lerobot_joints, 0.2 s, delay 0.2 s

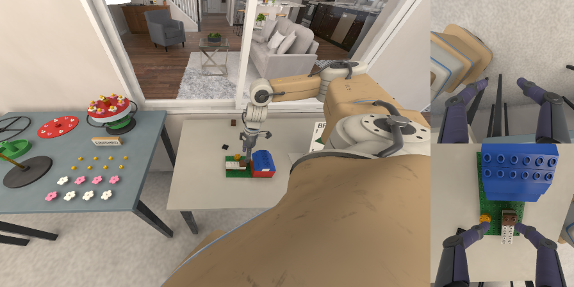R joints 82 73 -98 113 -75 -8 -8, 289 -433 102, -1 2 -100, -73 68 2, 43, tips 0 -30 145, 0 30 146. L joints 99 59 -114 130 -74 -8 23, 277 342 133, 0 0 -100, 73 68 0, 51, tips 0 34 146, 0 -33 146. Torso joints 491. Base. Head -42 48. Camera 79 -53 639, 49 -45 -75, -67 -74 0
{"right_j1.pos": 81.9, "right_j2.pos": 73.1, "right_j3.pos": -97.9, "right_j4.pos": 112.9, "right_j5.pos": -75.0, "right_j6.pos": -7.9, "right_j7.pos": -8.4, "right_grip.pos": 34, "right_thumb_x.pos": 0.0, "right_thumb_y.pos": -29.8, "right_thumb_z.pos": 145.4, "right_index_x.pos": 0.0, "right_index_y.pos": 29.6, "right_index_z.pos": 146.4, "left_j1.pos": 98.9, "left_j2.pos": 58.8, "left_j3.pos": -113.7, "left_j4.pos": 130.1, "left_j5.pos": -74.4, "left_j6.pos": -7.8, "left_j7.pos": 22.6, "left_grip.pos": 41, "left_thumb_x.pos": 0.0, "left_thumb_y.pos": 34.3, "left_thumb_z.pos": 146.2, "left_index_x.pos": 0.0, "left_index_y.pos": -33.4, "left_index_z.pos": 146.4, "t1.pos": 491.4, "forward.pos": 0.0, "left.pos": 0.0, "turn_left.pos": 0.0, "pan.pos": -42.1, "tilt.pos": 48.1}

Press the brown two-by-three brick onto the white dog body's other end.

{"right_j1.pos": 83.1, "right_j2.pos": 74.0, "right_j3.pos": -97.0, "right_j4.pos": 105.9, "right_j5.pos": -76.3, "right_j6.pos": -5.0, "right_j7.pos": -15.8, "right_grip.pos": 34, "right_thumb_x.pos": 0.0, "right_thumb_y.pos": -29.8, "right_thumb_z.pos": 145.4, "right_index_x.pos": 0.0, "right_index_y.pos": 29.5, "right_index_z.pos": 146.3, "left_j1.pos": 98.9, "left_j2.pos": 58.8, "left_j3.pos": -113.7, "left_j4.pos": 130.1, "left_j5.pos": -74.3, "left_j6.pos": -7.8, "left_j7.pos": 22.6, "left_grip.pos": 41, "left_thumb_x.pos": 0.0, "left_thumb_y.pos": 33.7, "left_thumb_z.pos": 145.4, "left_index_x.pos": 0.0, "left_index_y.pos": -33.0, "left_index_z.pos": 146.2, "t1.pos": 491.3, "forward.pos": 0.0, "left.pos": 0.0, "turn_left.pos": 0.0, "pan.pos": -42.1, "tilt.pos": 48.1}
